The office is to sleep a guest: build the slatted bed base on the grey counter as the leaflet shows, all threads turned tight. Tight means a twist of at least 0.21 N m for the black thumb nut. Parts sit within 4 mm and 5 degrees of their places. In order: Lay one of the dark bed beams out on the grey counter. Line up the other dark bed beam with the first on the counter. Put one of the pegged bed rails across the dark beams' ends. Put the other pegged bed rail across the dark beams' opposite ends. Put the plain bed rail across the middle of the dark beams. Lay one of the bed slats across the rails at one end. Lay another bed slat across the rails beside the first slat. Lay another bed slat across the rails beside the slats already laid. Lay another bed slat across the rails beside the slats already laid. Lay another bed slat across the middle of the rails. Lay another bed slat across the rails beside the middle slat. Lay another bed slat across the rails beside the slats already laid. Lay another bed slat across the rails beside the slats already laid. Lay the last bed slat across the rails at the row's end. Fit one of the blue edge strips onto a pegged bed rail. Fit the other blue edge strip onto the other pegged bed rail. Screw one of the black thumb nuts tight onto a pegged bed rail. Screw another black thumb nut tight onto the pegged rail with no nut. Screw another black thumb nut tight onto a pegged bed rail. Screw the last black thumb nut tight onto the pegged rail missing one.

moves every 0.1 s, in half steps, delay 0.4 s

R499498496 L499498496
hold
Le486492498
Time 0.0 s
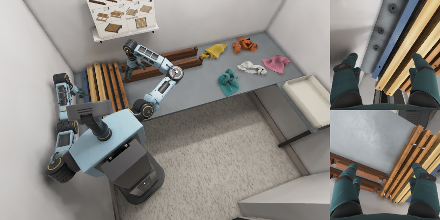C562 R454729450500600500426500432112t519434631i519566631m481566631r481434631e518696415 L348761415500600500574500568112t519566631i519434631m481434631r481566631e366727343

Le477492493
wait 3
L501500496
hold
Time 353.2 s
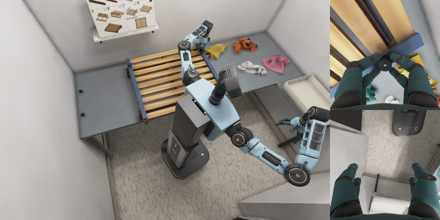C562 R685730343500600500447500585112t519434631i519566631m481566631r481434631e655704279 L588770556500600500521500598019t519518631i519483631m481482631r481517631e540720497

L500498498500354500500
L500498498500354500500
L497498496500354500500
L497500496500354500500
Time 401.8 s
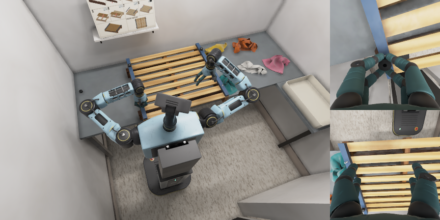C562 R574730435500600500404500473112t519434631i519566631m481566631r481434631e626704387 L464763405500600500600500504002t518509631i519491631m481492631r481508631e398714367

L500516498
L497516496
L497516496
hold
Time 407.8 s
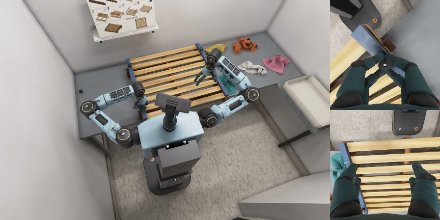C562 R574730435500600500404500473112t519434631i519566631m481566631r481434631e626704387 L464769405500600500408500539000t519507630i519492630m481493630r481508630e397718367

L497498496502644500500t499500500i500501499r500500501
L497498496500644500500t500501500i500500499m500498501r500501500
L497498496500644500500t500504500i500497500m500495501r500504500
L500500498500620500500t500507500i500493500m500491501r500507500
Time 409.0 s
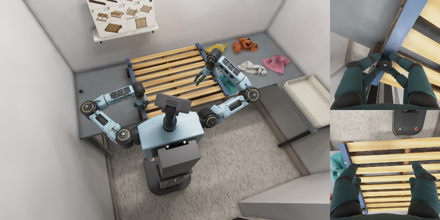C562 R574730435500600500404500473112t519434631i519566631m481566631r481434631e626704387 L464770405500600500573500568018t519517631i519484631m481483631r481516631e397718367

L500500498500354500500e500494502
L500498498500354500500
L499498496500354500500
L500498498500354500500
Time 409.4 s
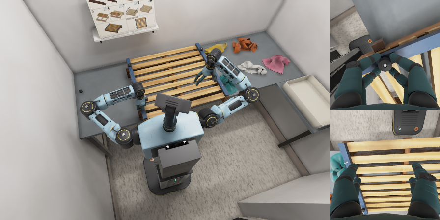C562 R574730435500600500404500473112t519434631i519566631m481566631r481434631e626704387 L464770405500600500500500600018t519517631i519483631m481483631r481517631e397718367

L498500498500354500500
L498500498500354500500
L498500498500354500500e502498502
L499500496500354500500
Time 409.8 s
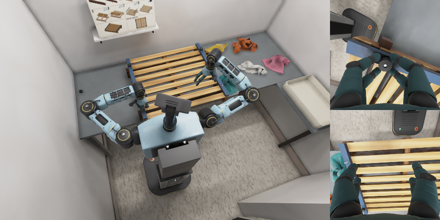C562 R574730435500600500404500473112t519434631i519566631m481566631r481434631e626704387 L464770405500600500427500569018t519517631i519483631m481483631r481517631e398717367

L499498496500354500500
L499498496502354500500
L500498498502354500500e498494500
L498500498500354500500
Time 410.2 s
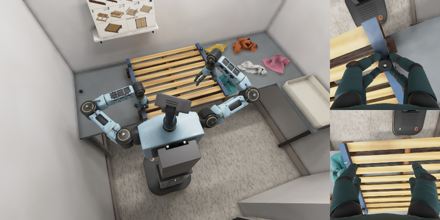C562 R574730435500600500404500473112t519434631i519566631m481566631r481434631e626704387 L464770405500600500400500494018t519517631i519483631m481483631r481517631e398718367

L498500498500354500500
L500500498500354500500
L500498498502354500500
L500498498502354500500e500498500
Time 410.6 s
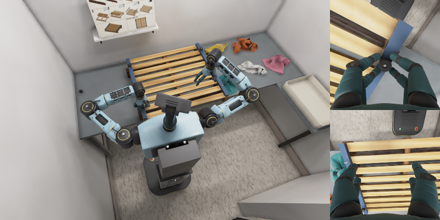C562 R574730435500600500404500473112t519434631i519566631m481566631r481434631e626704387 L464770405500600500436500423018t519517631i519483631m481483631r481517631e398718367

L500500498502354500500
L499500496500354500500
L499500496500354500500
L498498498500352500500t500495500i500506500m500505500r500496500e498496500
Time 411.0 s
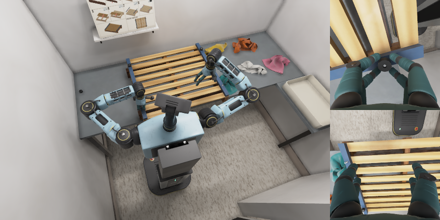C562 R574730435500600500404500473112t519434631i519566631m481566631r481434631e626704387 L464770405500600500512500401018t519517631i519483631m481483631r481517631e398718367

L498500498500352500500
L498500498500378500500t500494500i500506500m500505500r500496500
L500498498502422500500t500496500i500504500m500504500r500496500
L500498498t500496498i500506497m500506498r500495498
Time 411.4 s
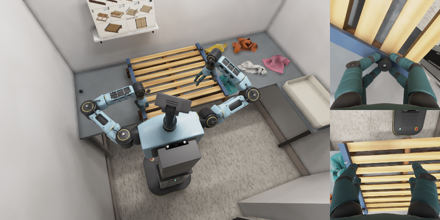C562 R574730435500600500404500473112t519434631i519566631m481566631r481434631e626704387 L464770405500600500581500441018t519517631i519483631m481483631r481517631e398718367

Lt500488494i500517492m500517492r500484493
Li500517492m500517492r500484493
Lt500493498i500512495m500512495r500489496
L500498498500508500500i500510495m500509496r500492496
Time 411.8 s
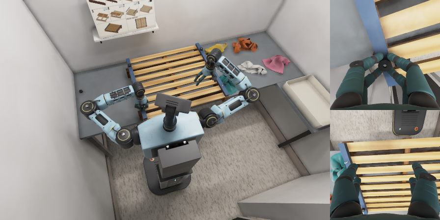C562 R574730435500600500404500473112t519434631i519566631m481566631r481434631e626704387 L464770405500600500600500507006t519512632i519489631m481488631r481512631e397717367

L500498498500546500500t499496499i500509496m500508497r500492497
L500498498500590500500i500508497m500506498r500494498
L500498498500624500500t499498499i500506498m500505498r500495498e500496502
L499498496500638500500i500505498m500504499r500496499
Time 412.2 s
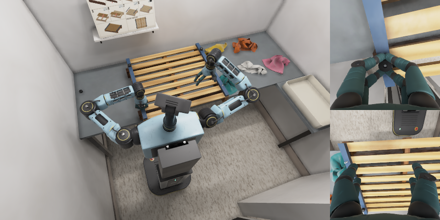C562 R574730435500600500404500473112t519434631i519566631m481566631r481434631e626704387 L464770405500600500599500512000t519506629i519493630m481494629r481507629e397717367

L499500496500644500500t500499500i500504498m500503499r500497499
L499500496500646500500t500499500m500502499r500498499
L499500496500646500500i500503499m500502499
L500500498500646500500t499500500i500502499m500501499r500499499e500496502
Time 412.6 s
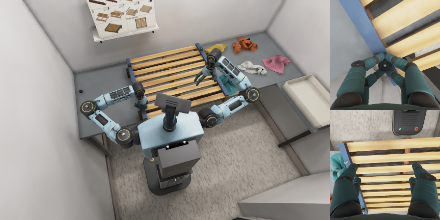C562 R574730435500600500404500473112t519434631i519566631m481566631r481434631e626704387 L464770405500600500597500475000t519506630i519492630m481493630r481508630e397718367

L500500498500646500500t499501500r500499500
L500498498500646500500i500501499m500501500r500500501
L500498498500646500500m500500501
L499498496500648500500i500502499m500501499r500499499
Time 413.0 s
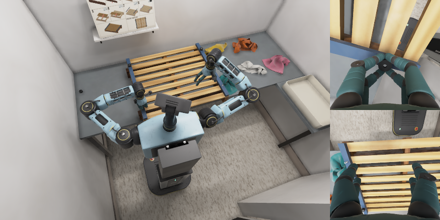C562 R574730435500600500404500473112t519434631i519566631m481566631r481434631e626704387 L464770405500600500549500413000t519507630i519492630m481493630r481508630e397718367

L499500496500648500500i500503499m500502499r500498499
L499500496500648500500m500501499r500499499e502500502
L499500496500646500500t500499500m500502499r500498499
L499498496500646500500i500504499m500503499r500497499
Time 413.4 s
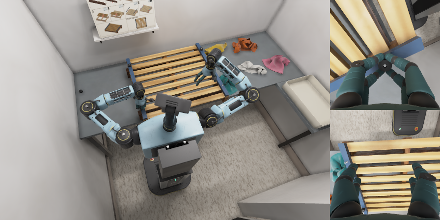C562 R574730435500600500404500473112t519434631i519566631m481566631r481434631e626704387 L464770405500600500470500405000t519508630i519491630m481492630r481509631e397717367

L500498498500646500500t500498500
L500498498500646500500e500494502
L500498498500646500500t500499500i500502499m500502500r500498500
L499498496500646500500t499500500m500501500
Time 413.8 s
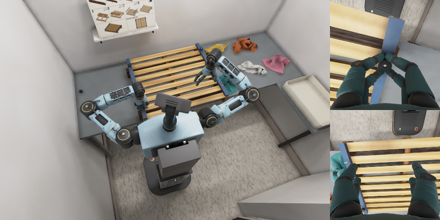C562 R574730435500600500404500473112t519434631i519566631m481566631r481434631e626704387 L464770405500600500410500457000t519508630i519492630m481492630r481509630e397718367

L500498498500646500500t500501500i500501500r500499500
L500500498502646500500m500499500
L500500498502646500500i500501500
L500500498502648500500i500501500r500499500e500498500
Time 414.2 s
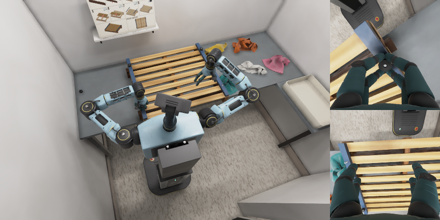C562 R574730435500600500404500473112t519434631i519566631m481566631r481434631e626704387 L464770405500600500407500536000t519507631i519492631m481493630r481509630e397718367

L500498498500648500500t499501500
L500498498500648500500i500500499r500500499
L500500498500646500500t499503501i500498500m500498501r500502500
L499500496500638500500t500506501i500494500m500494500r500505500e498496500
